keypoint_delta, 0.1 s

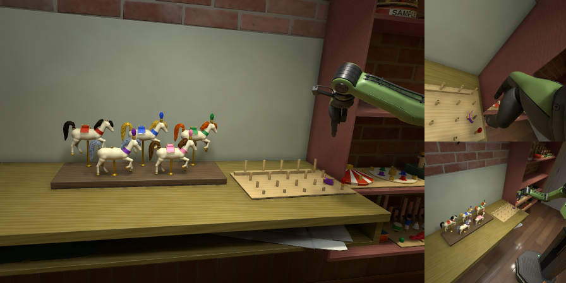R 426 186 1002, 13 98 15, 32 -18 93, 25, tips 15 19 124, 15 75 126, 7 43 74, -10 40 66. Base. Camera 412, 2 25 97, 100 -7 0

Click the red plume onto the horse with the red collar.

R498500501499501495502499504t500500500i500501500m500500500r500500500 B474501470
